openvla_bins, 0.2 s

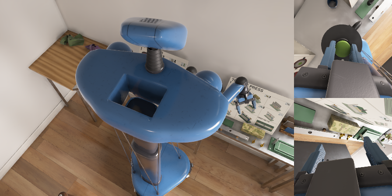R 681 77 1526, 37 78 50, 93 -34 -15, 94. L 359 -49 1554, 39 49 78, -1 85 -53, 36. Base. Camera 1549, -6 -53 -85

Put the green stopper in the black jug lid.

128 128 128 128 128 128 255 128 128 128 128 128 128 205 128 128 128
